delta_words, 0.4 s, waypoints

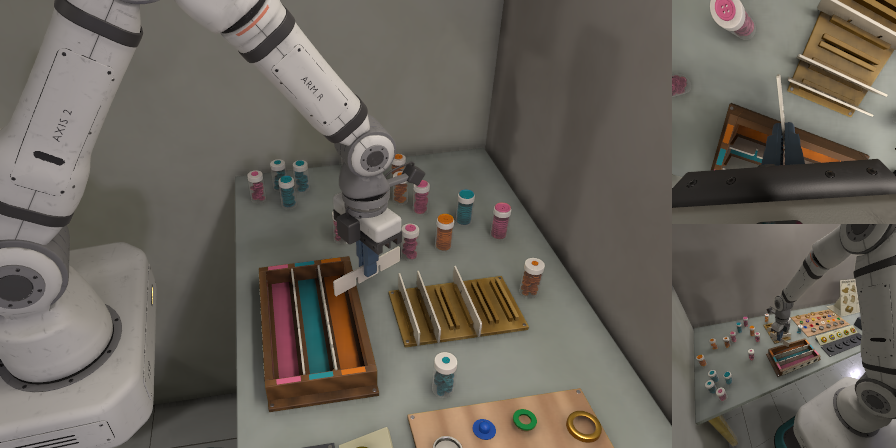R 21 633 698, 1 100 0, 58 0 -81, 2. Base. Camera 704, -3 61 79, 100 5 0

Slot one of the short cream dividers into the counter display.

R left 80 up 1 away 4 cw 22 close 2
